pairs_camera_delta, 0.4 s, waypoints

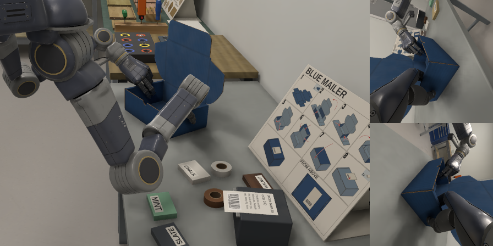R 19 -9 1355, 37 57 73, -60 -46 66, 6, tips 13 40 123, 23 60 125, 6 61 124, -10 43 56, -22 42 51. L -136 -109 1531, 43 62 66, -60 -34 72, 5, tips 15 -48 122, 23 -68 125, 6 -68 125, -10 -44 56, -22 -42 51. Base. Camera 649, 7 -89 -45

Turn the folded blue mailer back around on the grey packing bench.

R: position x=-1 y=+0 z=+1 rotation rx=+0.0 ry=+0.1 rz=-0.1 grip=-5 thumb thumb_x=+3 thumb_y=+10 thumb_z=-4 index index_x=-1 index_y=-4 index_z=-1 middle middle_x=+0 middle_y=-4 middle_z=-2 ring ring_x=+0 ring_y=+0 ring_z=+0 little little_x=+0 little_y=+0 little_z=+0 | L: position x=+0 y=+1 z=+1 rotation rx=+0.0 ry=+0.0 rz=-0.1 grip=-5 thumb thumb_x=+1 thumb_y=-10 thumb_z=-4 index index_x=+0 index_y=+4 index_z=-1 middle middle_x=-1 middle_y=+6 middle_z=-2 ring ring_x=+0 ring_y=+0 ring_z=+0 little little_x=+1 little_y=+1 little_z=+1 | base forward=+4 left=+67 turn_left=-7.2
